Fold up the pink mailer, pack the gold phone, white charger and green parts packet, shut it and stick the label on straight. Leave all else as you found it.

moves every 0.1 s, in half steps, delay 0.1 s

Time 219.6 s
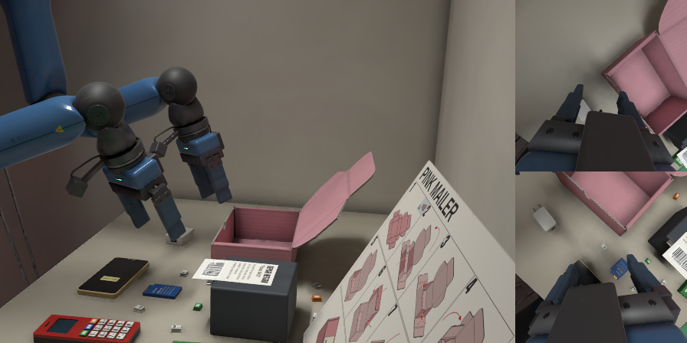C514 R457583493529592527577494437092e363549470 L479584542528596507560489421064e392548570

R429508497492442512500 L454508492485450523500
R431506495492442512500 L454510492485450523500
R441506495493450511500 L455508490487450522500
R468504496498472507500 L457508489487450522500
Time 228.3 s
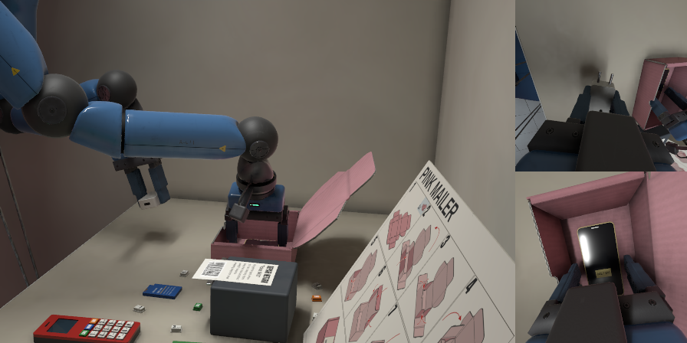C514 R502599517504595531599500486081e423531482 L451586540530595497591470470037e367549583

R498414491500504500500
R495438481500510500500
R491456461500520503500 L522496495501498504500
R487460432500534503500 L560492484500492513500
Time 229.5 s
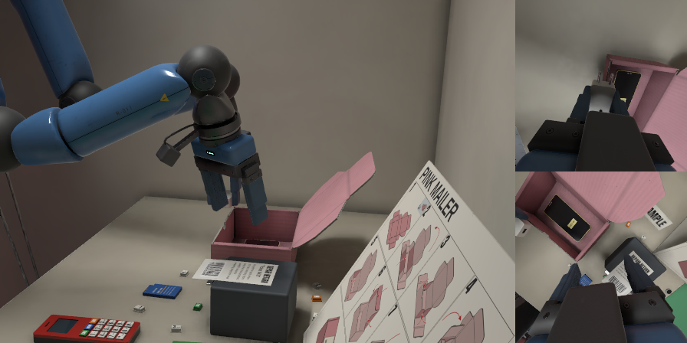C514 R494571476524595521566500425081e405542468 L488583531503600500599497484037e414539562

R480518399500548500500 L575506487500498503500
R477526402500548500500 L535504494
R476530403500546500500
R474534404498546501500
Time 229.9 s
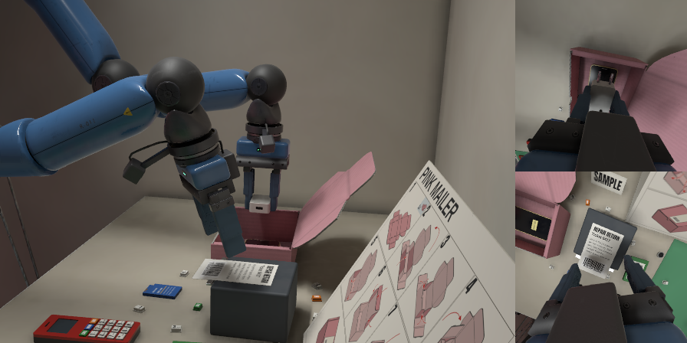C514 R490575453529595511534501406081e398544463 L504584528499600500599501487037e429529557

R478538406497546500500
R481542409497544500500
R485534432500532500500
R491516468500516500500
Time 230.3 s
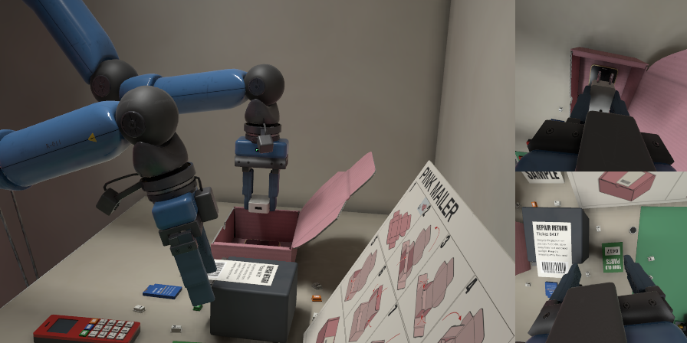C514 R485583433531595500500500400081e394545460 L503584528500600500599500486037e429529557

hold
L498498501
hold
hold
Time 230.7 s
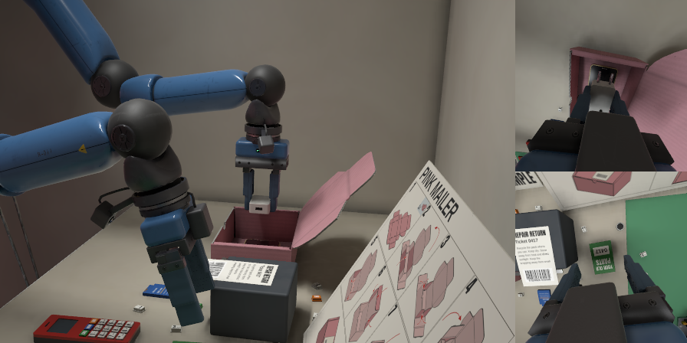C514 R484585428531595498493500400081e393545460 L503584528500600500599500486037e429529557

R500530500 L502530499
R500560500 L502560499
R501570502 L500570500
R501564502500502500500 L500562500
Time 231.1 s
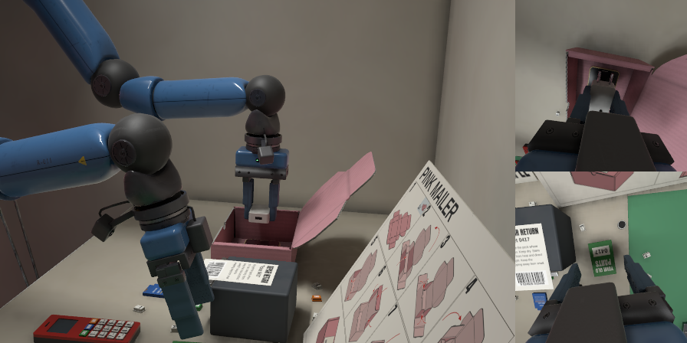C514 R484594429530595498493500400081e392546460 L503592528499600500599501486037e429529557

R498550501 L500548500
R498534501 L500532500
R498518501 L500516500
hold
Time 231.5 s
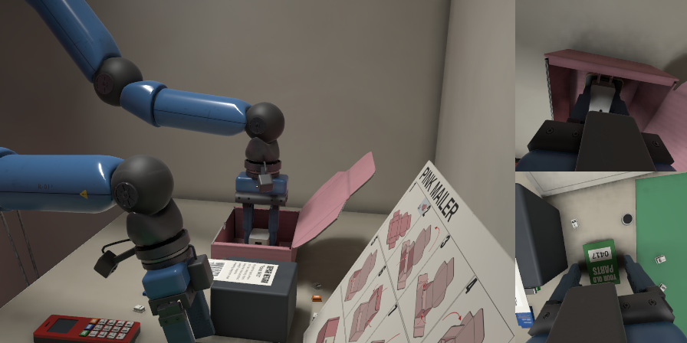C514 R484603429530595498492500400081e392546460 L503602528500600500599500486037e430528556

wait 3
R500498500500500500468 L498500501500500500515
hold
hold
R500500500
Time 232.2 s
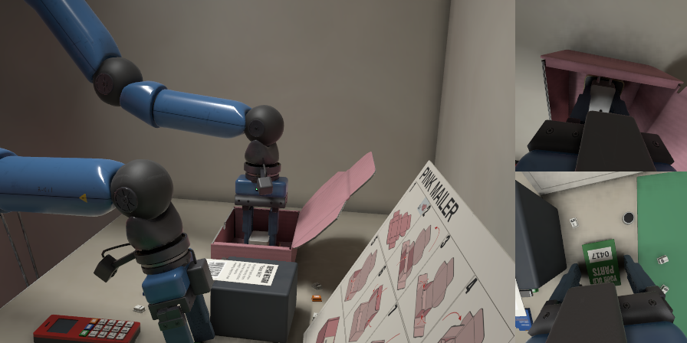C514 R484604429530595498492500400081e392546460 L503602528500600500599500486037e430528557

hold
hold
hold
hold
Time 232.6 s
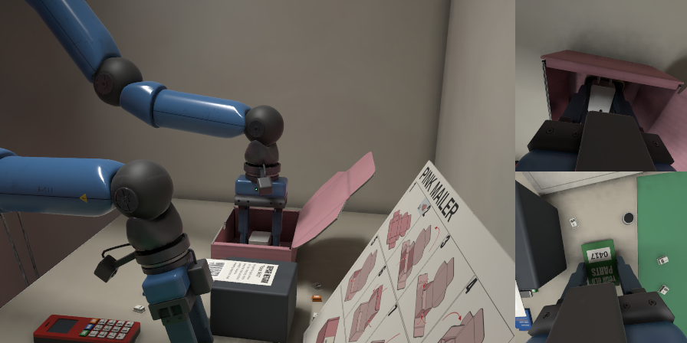C514 R484604429530595498492500400055e392546460 L503602528500600500599500486052e430528557

R500500500500500500493
R500500500500500500504
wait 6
R500466500 L500468500
R500432500 L500436500
R500416503 L503414500500504497500
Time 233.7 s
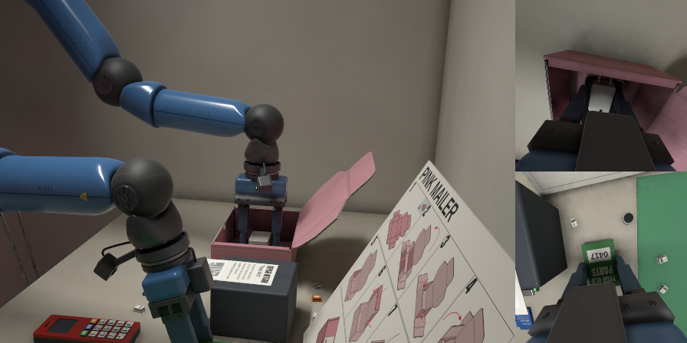C514 R484601429530595498492500400054e392546461 L503600528500600500599500486052e430529557

R501418510 L507410502500512494500
R505428525 L518428506501528489500
R508440540 L530454511502544480500
R515448561500502500500 L536472512502552477500
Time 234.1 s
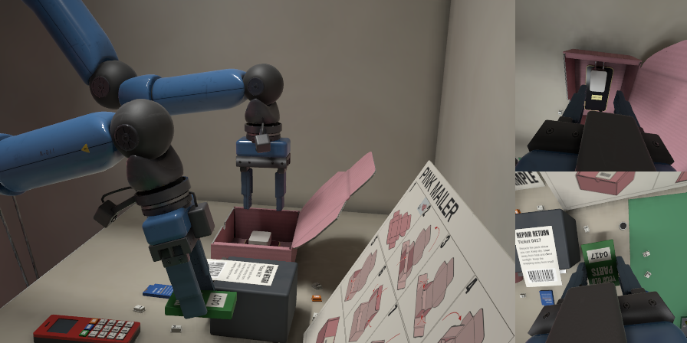C514 R484582433531595498492500400054e394545461 L506581529507600499596493472052e428531558

R519452581 L537478510502554477500
R519458591500502500500 L537478510501554476500
R520466593 L535476510502554475500
R520476595500502500500 L533476509502554475500
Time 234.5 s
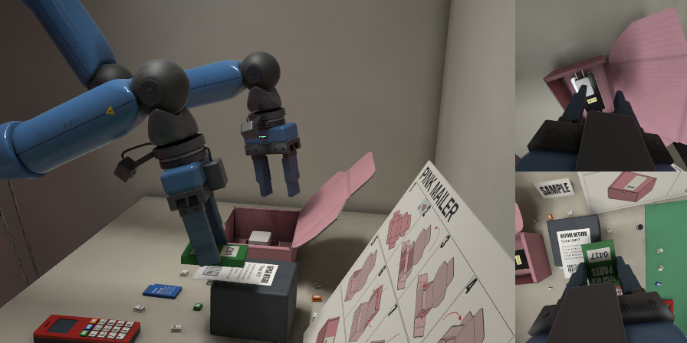C514 R488574448531595497491500400054e396545464 L513577531522598495577480440052e426532560

R520486598 L535476507501552476500
R521496600502502499500 L535478507501552476500
R523504598 L532478507502554475500
R521514597501502502500 L532476507502554475500
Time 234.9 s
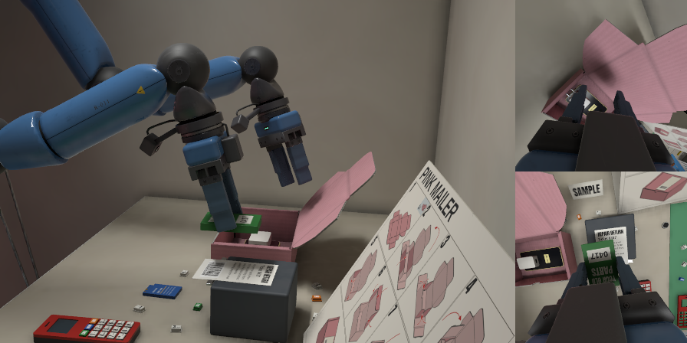C514 R492570469531595496489500401054e400544470 L521572532535592484543469415052e425533563

R520522595 L531476505502552477500
R519528594502502499500 L532476504502552477500
R518534592 L531476505502554475500
R518538590502502499500 L529476507502554475500
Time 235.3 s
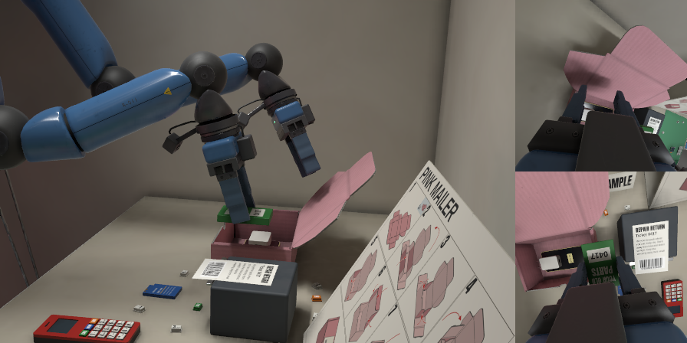C514 R497576493530595496487500401054e405541479 L529566534543585468494467406052e428533568

R517538582 L529476507501552476500
R511522551 L529474507501552476500
R503506516500500500500 L528476505501554476500
L527476504502554475500
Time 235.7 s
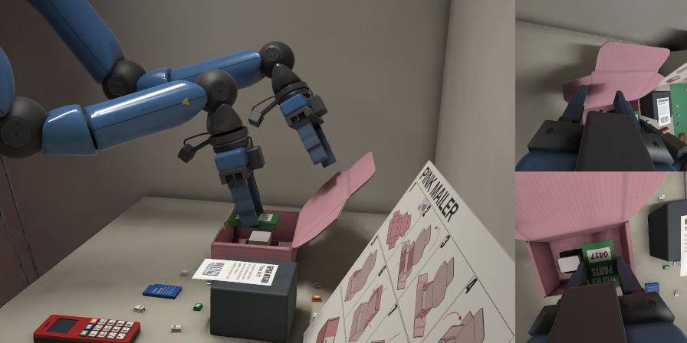C514 R500582507530595496486500401054e408539484 L536561535541577451452473417052e434528572

L525476505503554476500
L524476506503554476500
L524476506502550477500
R500500500 L514486507501530486500
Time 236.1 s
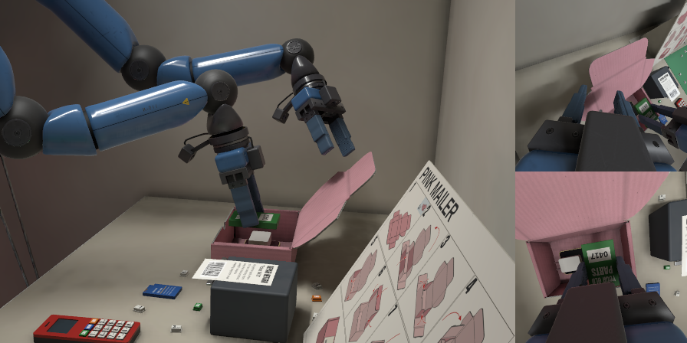C514 R500582507530595496486500401054e408539483 L541556536532571437419486443052e444518576

hold
hold
L499498498500500500500
hold
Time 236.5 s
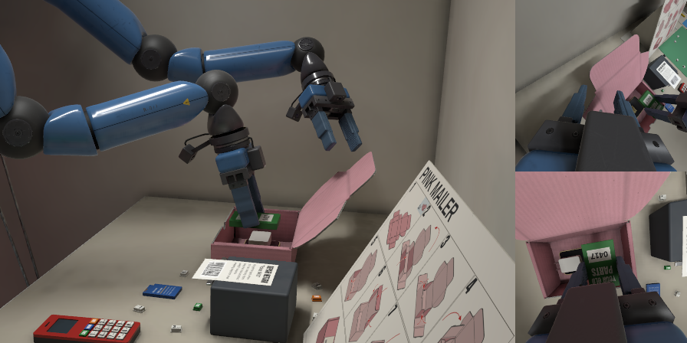C514 R500582507530595496486500401054e408539484 L542555537529570435414490450052e445517576

hold
R500530500 L501498502500500500528
R499560498
R497570497
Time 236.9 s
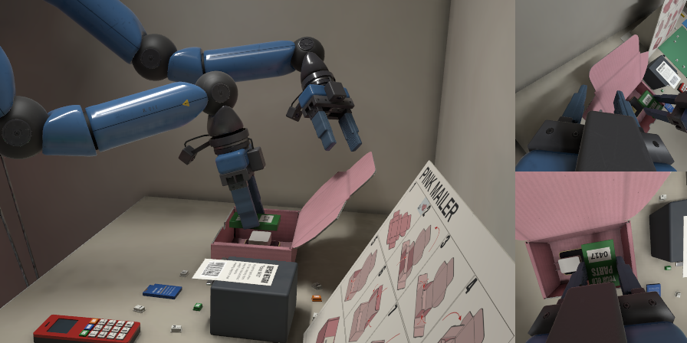C514 R500585507530595496486500401054e408540483 L542554537529570435414490451052e446517577

R499564498 L499500498
R497550500
R498532501
R500516500
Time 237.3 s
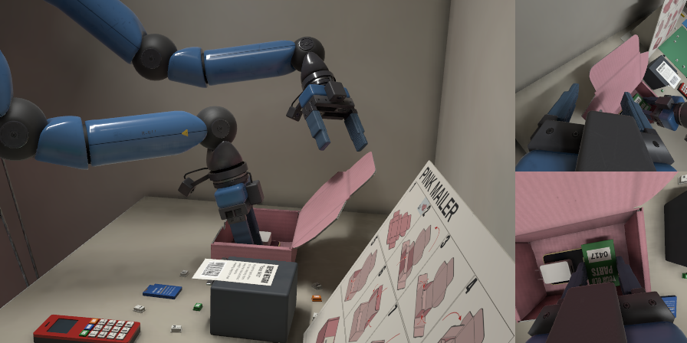C514 R500599506530595496486500401054e407540483 L542555537529570435414490451080e446517576

R500504500
hold
hold
R500498500500500500515
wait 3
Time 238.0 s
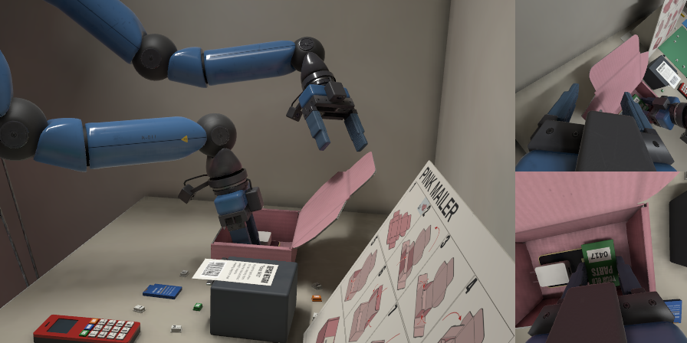C514 R500601506530595496486500401054e407540483 L542555537529570435414490451080e446517576

hold
hold
R500486500
R500464500
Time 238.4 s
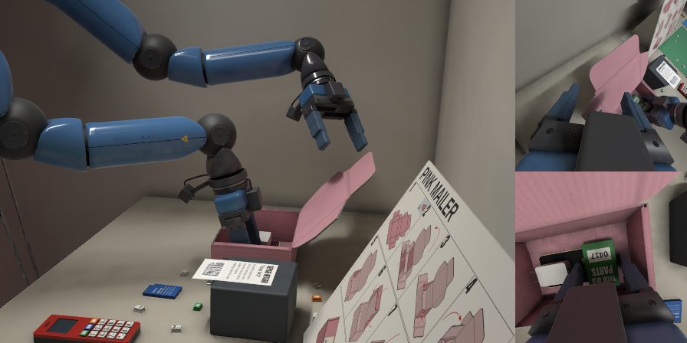C514 R500601506530595496486500401069e407540483 L542555537529570435414490451080e446517576

R498440501
R497422500
R497426497500500497500
R496450493499500496500
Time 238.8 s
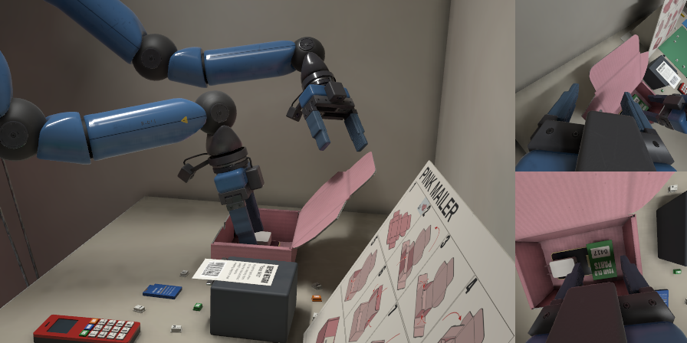C514 R500589506531595496486500401069e407540483 L542555537529570435414490451080e446517576

R483476480497500484500
R469488460494500465500
R456490448494500453500
R452490443493500448500
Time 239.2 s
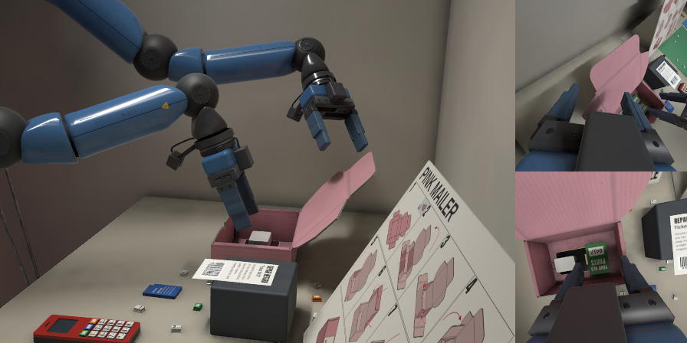C514 R497582502543590494486500401069e397544480 L543555537529570435414489451080e446517576

R470502455495500460500
R505524478497500481500
R533540493
R541544496
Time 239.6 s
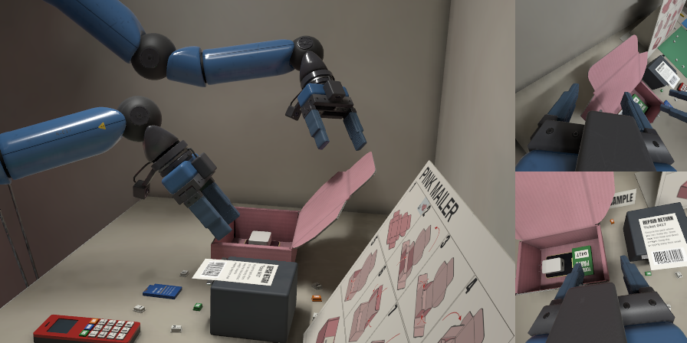C514 R491582493566575492487501401069e378549473 L542554537529570435414490451080e446517576

R539542496 L508516488
R535540494 L512540464
R526528494 L513552450
R510512497 L517548452
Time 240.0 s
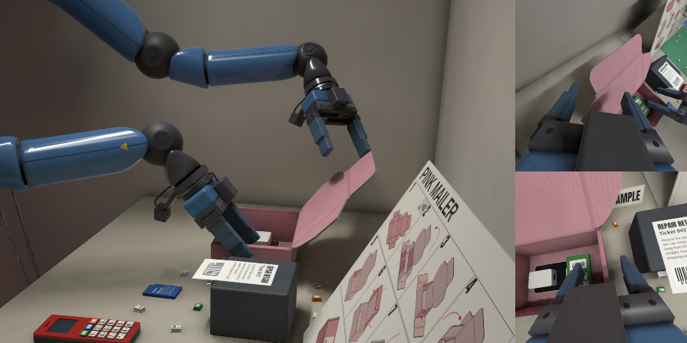C514 R500592492566575491486500401069e385548475 L544559533529570435414489451080e447515575

L516534466
R498500501 L507516486502498499500
hold
hold
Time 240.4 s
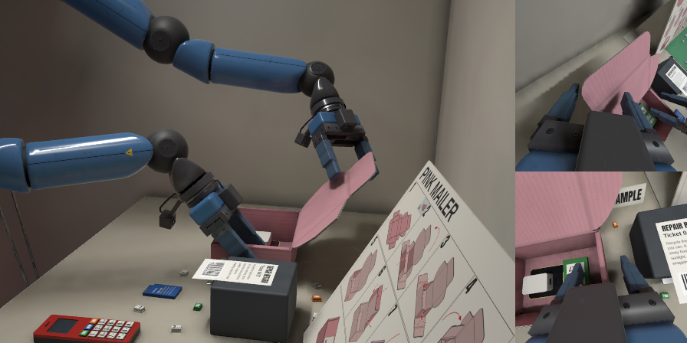C514 R502594491566575491486500401069e386548475 L547567526529570435414490450080e452508571

hold
hold
hold
L499500498
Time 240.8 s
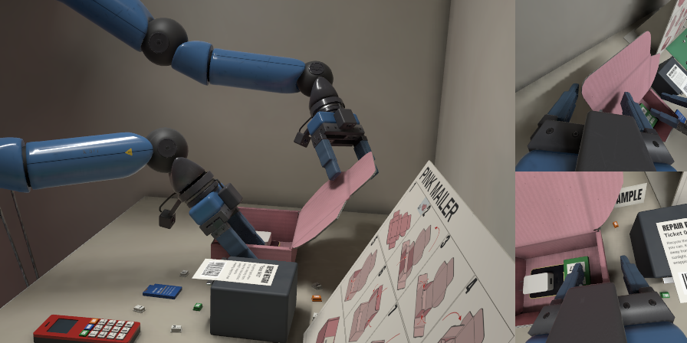C514 R501594492566575491487500401069e386548475 L547566526530570435414490450080e451508571

L499500498
hold
hold
R500500500500500500460
R500500500500500500460
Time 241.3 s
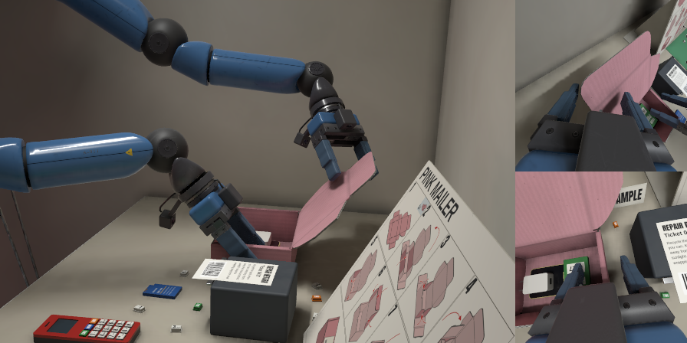C514 R501594491566575491487500401069e386548475 L547566526529570435414490450080e451509571

R500500500500500500460
hold
hold
R500498500500500500460
R500498500500500500466
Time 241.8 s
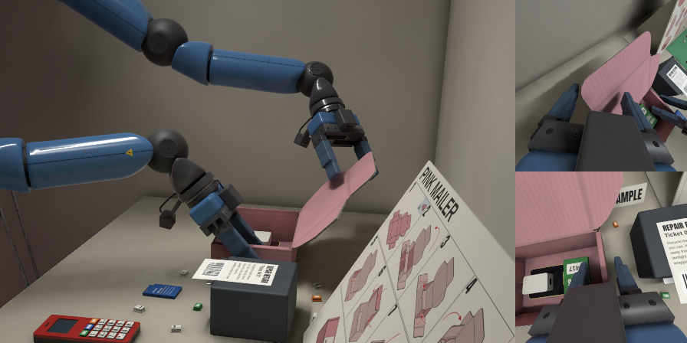C514 R502594491566575491487500401034e386548475 L547566526529570435414490450080e451509571

hold
hold
hold
hold
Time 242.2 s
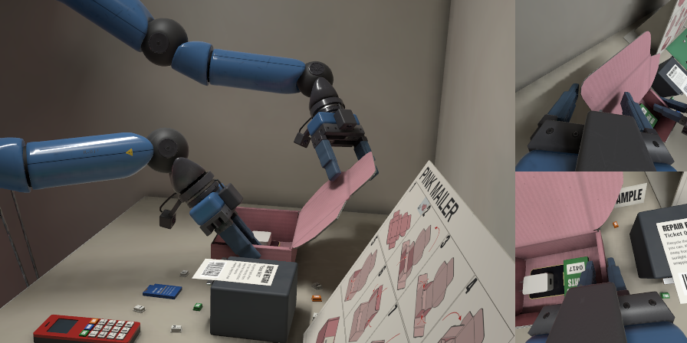C514 R502594491566575491486500401018e386548475 L547566526529570435414490450080e451509571

hold
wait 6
L497496500
R500506500 L484484500
R500512500 L470472502500500497500
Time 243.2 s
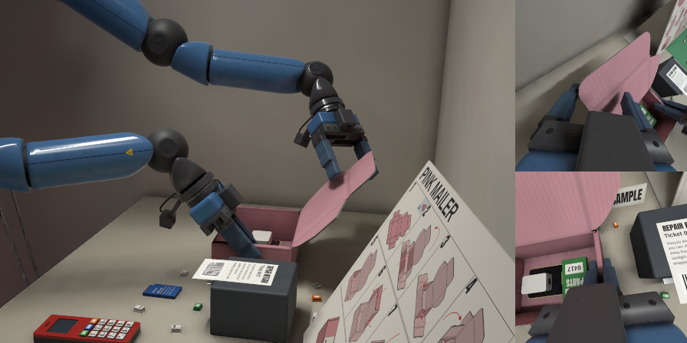C514 R502594491566575491487500401013e386548475 L546566526529570435414490450080e449512571

R498514501 L459464504502498496500
L446460504505498496500
L436458504503498495500
R499516498500500500500 L424462503505496493500
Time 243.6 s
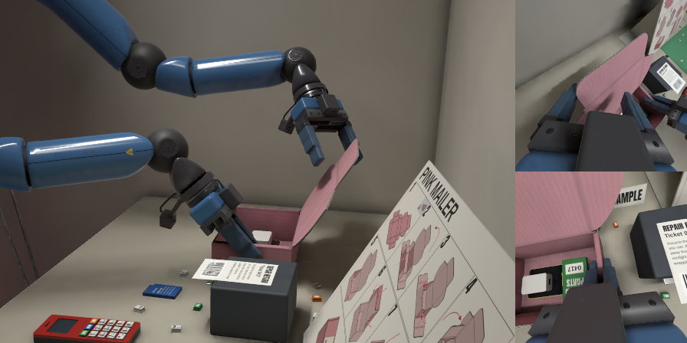C514 R502594492566575491486500401013e386548475 L535557527533571438414494448080e435527572

L414468507505496493500
L409480506505498493500
L409494506506498492500
L410508505506498492500
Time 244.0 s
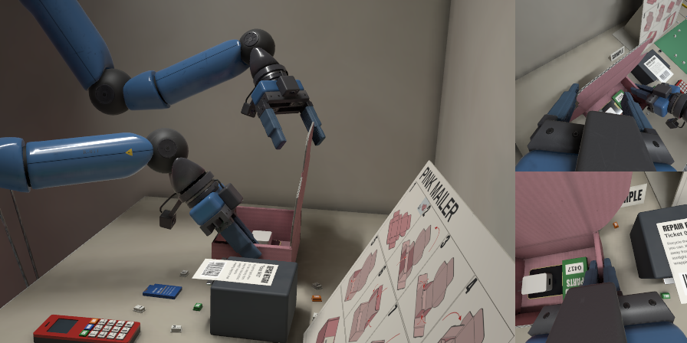C514 R502594492566574491486500401013e386548475 L519551529538571441416500446080e422537572

L416518506505498493500
L426526505503498495500
L440526503505498496500
L467516501
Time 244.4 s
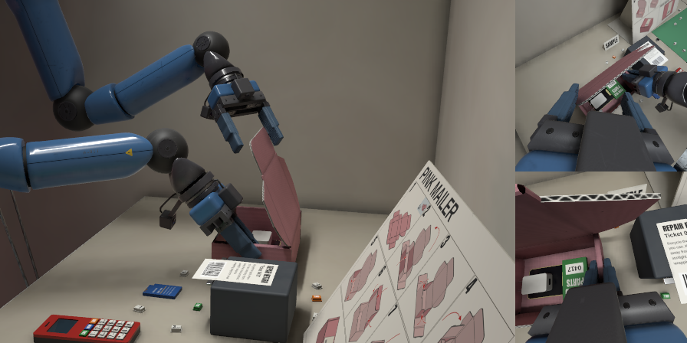C514 R502594492566574491486500401013e386548475 L500554531544571445418508444080e402545574

L499504498
L536490496497502503500
L562480493495502507500
L573480494495502507500
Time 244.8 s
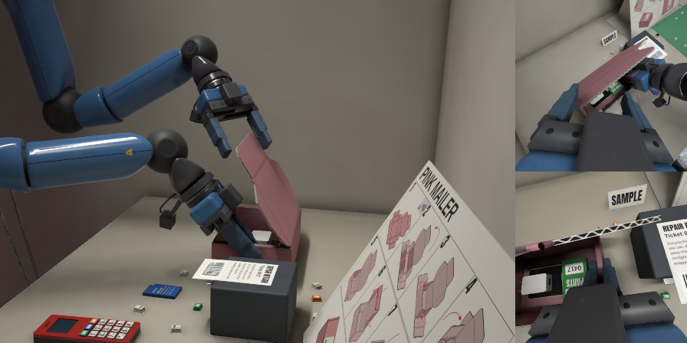C514 R502594492566574491487500401013e386548475 L500554530544571445418508444080e405544573

L573484494495504507500
L573490494495504507500
L570494493497502505500
L551496499497502503500
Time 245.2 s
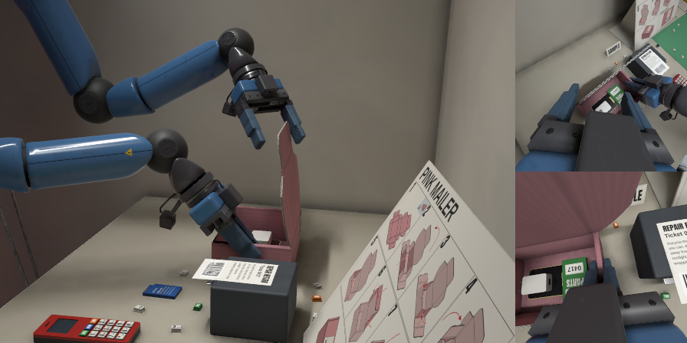C514 R502594492566574491487500401013e386548475 L514552529539571442416502446080e418539572

L528490505498500501500
L502480521
L487474537501496502500
L477488548501490502500
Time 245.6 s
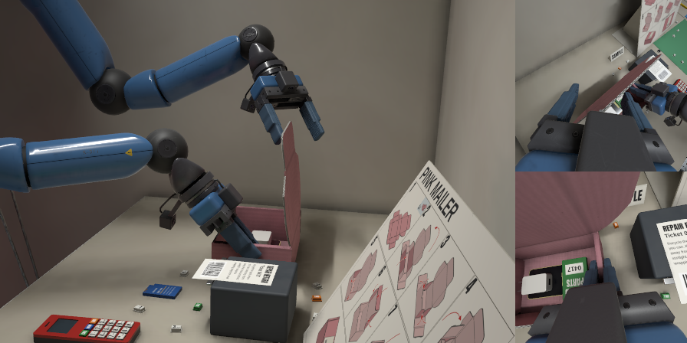C514 R502594492566574491487500401013e386548475 L520548532538571441416500446080e423536574

L474508550501486502500
L471528553501482502500
L476540552501478502500
L487552547501478502500
